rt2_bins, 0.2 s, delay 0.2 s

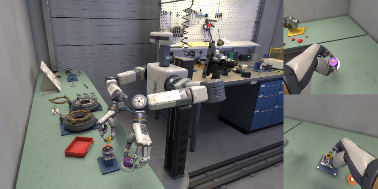R 555 323 970, 0 55 -84, 100 0 0, 8, tips 15 29 124, 15 60 125, 7 44 65, -10 41 57, -22 41 52. L 533 552 1009, 48 4 -87, 13 -99 3, 41, tips 16 -22 125, 21 -68 126, 4 -88 125, -12 -89 122, -27 -88 109. Base. Camera 767 1129 1503, -41 -84 -35, -90 43 2

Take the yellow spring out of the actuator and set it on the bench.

0 107 116 103 128 128 117 255 128 128 128 128 128 128 128 128 128 128 128 128 128 128 128 128 128 128 128 128 128 185 128 128 128 128 128 128 128 128 128 128 128 128 128 128 128 128 128 128
